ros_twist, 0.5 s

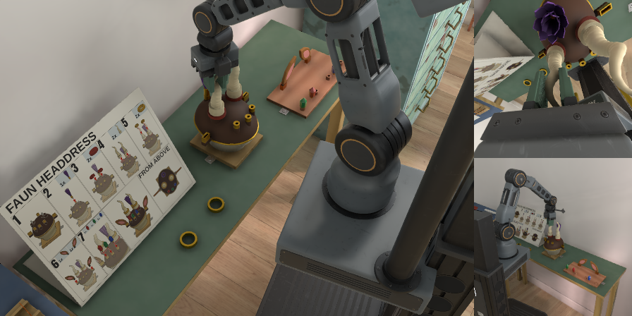R 449 -114 253, 3 2 -100, -62 -79 -4, 20. Base. Camera 32 754 1152, 24 -58 -78, -92 -38 0

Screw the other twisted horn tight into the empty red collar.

twist: {linear: {x: 0.001, y: -0.001, z: 0.000}, angular: {x: 0.01, y: 0.00, z: -1.95}}
gripper: {position: 0.000}
cmd_vel: {linear: {x: 0.000, y: 0.000}, angular: {z: 0.000}}
